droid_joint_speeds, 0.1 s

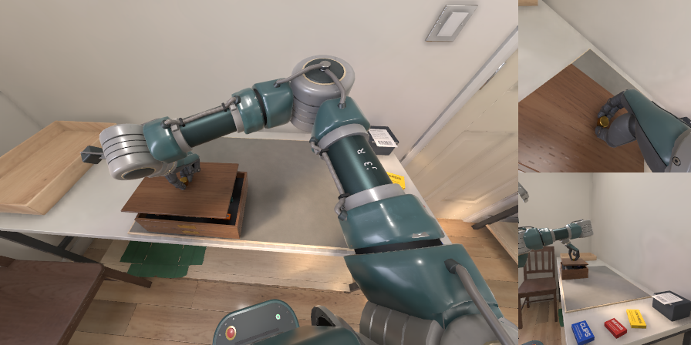R joints 104 8 -98 106 70 -96 115, 474 109 127, -4 1 -100, 95 -31 -4, 13, tips 16 32 124, 24 61 126, 7 60 125, -10 43 56, -22 41 51. Torso joints 576. Base. Head -14 49. Camera 130 -20 514, 63 -16 -76, -25 -97 0

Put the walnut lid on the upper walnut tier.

[0.01, 0.05, 0.00, 0.09, 0.01, -0.02, 0.03, 1.00, 0.000, 0.000, 0.000, 0.000, 0.000, 0.000, 0.000, 0.000, 0.000, 0.000, 0.000, 0.000, 0.000, 0.000, 0.000, 0.000, 0.000, 0.000, 0.00, 0.00, 0.00]
